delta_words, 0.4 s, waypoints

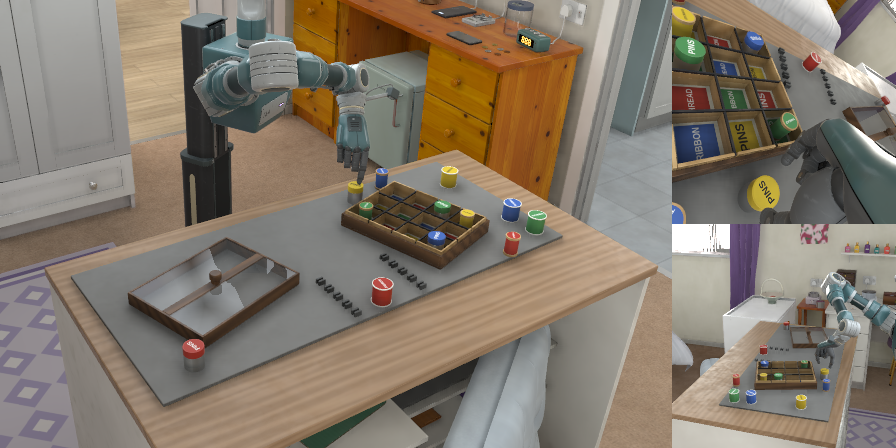R 88 878 1685, -1 100 0, 11 0 -99, 31, tips 15 15 124, 15 79 125, 7 43 74, -10 40 66, -22 39 59. Base. Camera 1913, 2 52 85, 100 -4 0

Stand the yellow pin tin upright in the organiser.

R down 9 away 2 tipaway 0 close 6t500505500i500496500m500500500r500500500l500500500 B500500500
